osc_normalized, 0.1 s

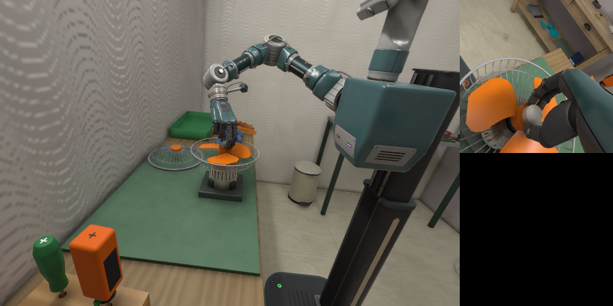R 451 -52 192, 0 0 -100, -43 90 0, 26, tips 13 25 124, 23 66 125, 6 66 125, -10 43 56, -22 42 51. Base. Camera 420 621 464, 2 -91 -42, -99 -6 8

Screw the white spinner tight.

[0.000, 0.000, 0.000, 0.003, 0.002, 0.199, 0.38, 0.000, -0.009, 0.000, 0.000, 0.000, 0.000, 0.000, 0.000, 0.000, 0.000, 0.000, 0.000, 0.000, 0.000, 0.000, 0.000, 0.000, 0.000]
